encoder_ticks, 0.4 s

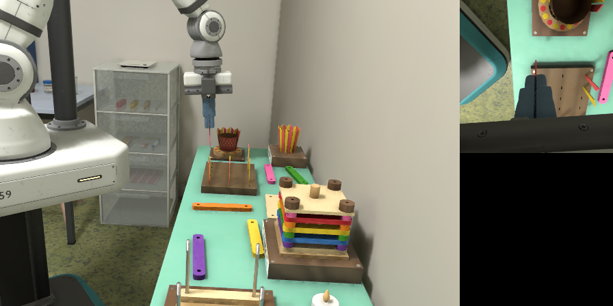R joints -80 19 125 -3 33 -65, 143 421 796, 4 6 -100, 55 83 7, 0. Torso joints 357. Camera 932 -148 1040, -74 60 -31, 61 79 5
1142,2262,3468,2016,2420,1312,0,357

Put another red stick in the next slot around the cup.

1054,2327,3401,1980,2395,1382,0,357
